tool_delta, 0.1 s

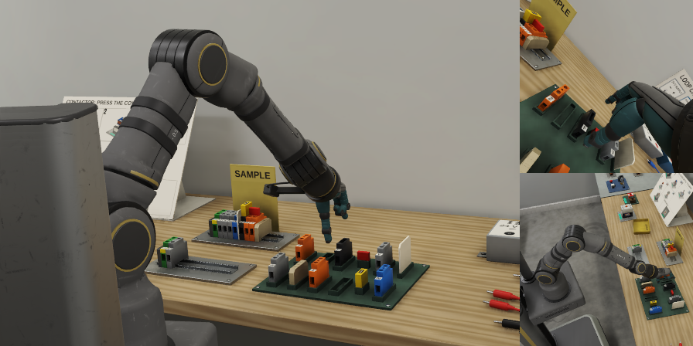R 109 463 1444, 12 96 24, 46 -27 85, 48, tips 13 -3 105, 12 78 107, 5 36 62. Base. Camera 555, -2 24 97, 100 7 0

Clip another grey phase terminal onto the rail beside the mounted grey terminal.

R434513512500500500501t500500500i500504498m500500499 B500500500
